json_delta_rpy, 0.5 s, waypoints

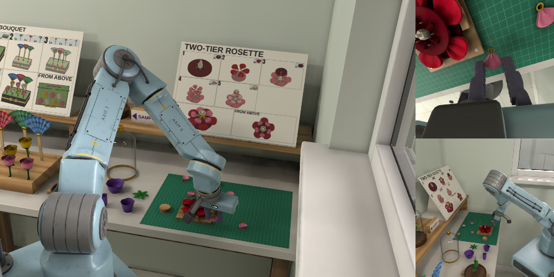R 477 42 41, 26 13 -96, 46 -89 0, 23. Camera -261 -729 775, 61 67 -42, 75 -66 5

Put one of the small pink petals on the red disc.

{"arm": {"position": {"x": -11.2, "y": 66.0, "z": 21.8}, "rotation": {"roll": 0.1, "pitch": -0.2, "yaw": 9.5}, "grip": 0.22}}
